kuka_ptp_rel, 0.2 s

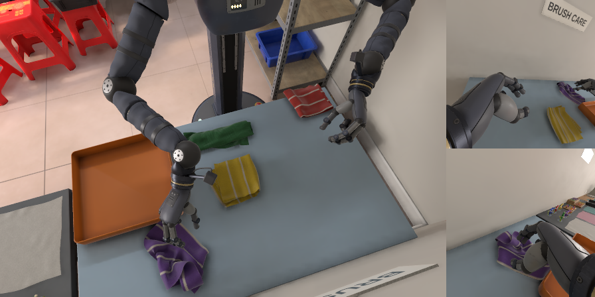R joints 41 42 -48 88 5 -67 107, 687 -346 111, 52 12 -85, 52 -83 20, 45, tips 15 17 124, 24 77 125, 6 77 125, -10 40 66, -21 39 60. L joints 43 58 -58 115 43 -26 85, 547 115 198, 14 -80 -59, -99 -8 -12, 30, tips 15 -24 124, 24 -69 125, 6 -70 125, -10 -40 66, -22 -39 59. Torso joints 706. Base. Camera 829 -262 847, -44 10 -89, 28 96 -3

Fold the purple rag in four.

R: PTP_REL {A1 0.88, A2 -3.04, A3 2.46, A4 -6.61, A5 0.49, A6 0.74, A7 3.61}
R: GRIP(44.6)
L: PTP_REL {A1 -2.40, A2 -0.33, A3 1.99, A4 -0.44, A5 0.27, A6 1.61, A7 3.58}
L: GRIP(30.2)
